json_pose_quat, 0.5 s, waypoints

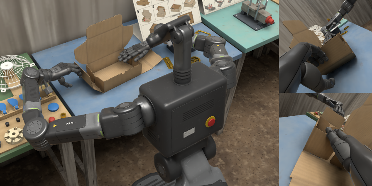R 542 -122 8, -15 48 -86, -2 87 49, 29, tips 54 104 75, 27 143 97, 4 154 102, -18 145 98, -39 123 85. L 524 223 85, 5 -55 -83, -8 83 -55, 46, tips 15 -17 124, 21 -77 126, 4 -77 125, -12 -77 122, -28 -80 110. Base. Camera -655 684 1211, 59 -41 -69, -55 -84 3
{"right": {"position": [0.542, -0.122, 0.008], "rotation": [0.072, 0.027, -0.965, -0.250], "gripper": 0.029, "thumb": [0.054, 0.104, 0.075], "index": [0.027, 0.143, 0.097], "middle": [0.004, 0.154, 0.102], "ring": [-0.018, 0.145, 0.098], "little": [-0.039, 0.123, 0.085]}, "left": {"position": [0.524, 0.223, 0.085], "rotation": [0.013, -0.045, 0.956, -0.289], "gripper": 0.046, "thumb": [0.015, -0.017, 0.124], "index": [0.021, -0.077, 0.126], "middle": [0.004, -0.077, 0.125], "ring": [-0.012, -0.077, 0.122], "little": [-0.028, -0.080, 0.110]}, "base": [0.000, 0.000, 0.000]}

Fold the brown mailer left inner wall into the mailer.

{"right": {"position": [0.541, -0.122, 0.003], "rotation": [0.080, 0.025, -0.966, -0.245], "gripper": 0.028, "thumb": [0.050, 0.105, 0.075], "index": [0.027, 0.142, 0.097], "ring": [-0.018, 0.145, 0.097], "little": [-0.040, 0.121, 0.087]}, "left": {"position": [0.532, 0.141, 0.104], "rotation": [0.013, -0.044, 0.955, -0.293], "thumb": [0.015, -0.016, 0.124], "index": [0.021, -0.077, 0.125], "middle": [0.003, -0.077, 0.125]}}
